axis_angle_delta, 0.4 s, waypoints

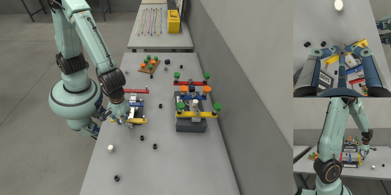R 282 -270 123, -1 -1 -100, -45 90 -1, 21, tips 0 -18 146, 16 9 146, -16 9 146. Base. Camera 451 -675 723, -8 68 -73, 100 8 -3

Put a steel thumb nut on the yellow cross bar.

position: 1.9 3.7 -0.5; rotation: 0.10 -0.04 0.99 5.4; gripper: 0.6; thumb: 0.0 0.7 -0.3; index: -1.1 -0.5 -0.5; middle: 1.0 -0.6 -0.5
base: 0.0 0.0 0.0
